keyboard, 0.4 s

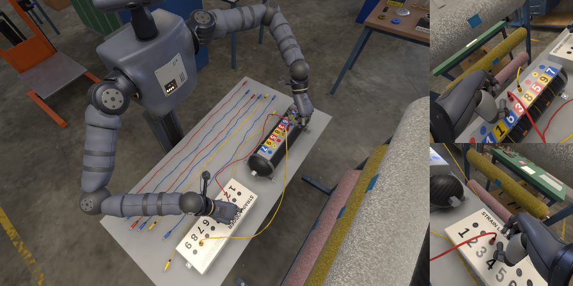R -12 866 226, 7 97 24, 96 0 -29, 11, tips 17 28 106, 18 65 108, 6 43 74, -10 41 65, -21 39 58. L 280 778 561, -23 96 -13, -48 0 88, 11, tips 17 -28 106, 18 -65 107, 6 -43 72, -10 -40 62, -22 -40 56. Base. Camera 978, -6 85 52, 100 8 0

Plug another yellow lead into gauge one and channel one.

R> a46 r32 s39 k5 e3 j2 x1 little -1 0 1 L> r20 w45 i4 q3 l4 x1 middle 0 0 1 ring 0 0 3 little 0 0 1
